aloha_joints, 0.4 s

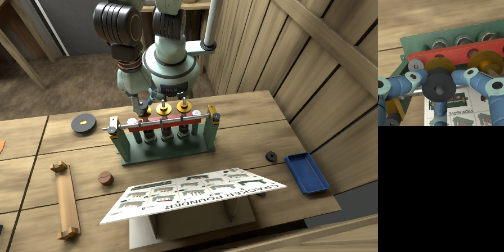R joints 23 2 115 5 55 -76, 347 -146 239, -1 1 -100, 64 77 0, 33, tips 0 -26 146, 20 11 146, -22 12 146. Torso joints 238. Base. Camera 754 -89 685, -55 14 -82, 19 98 4
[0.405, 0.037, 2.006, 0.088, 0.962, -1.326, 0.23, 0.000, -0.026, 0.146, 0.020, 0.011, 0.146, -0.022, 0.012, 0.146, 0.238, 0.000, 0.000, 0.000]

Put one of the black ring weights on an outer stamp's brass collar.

[0.404, 0.046, 2.014, 0.089, 0.944, -1.327, 0.13, 0.000, -0.020, 0.144, 0.013, 0.007, 0.143, -0.015, 0.007, 0.143, 0.238, 0.000, 0.000, 0.000]
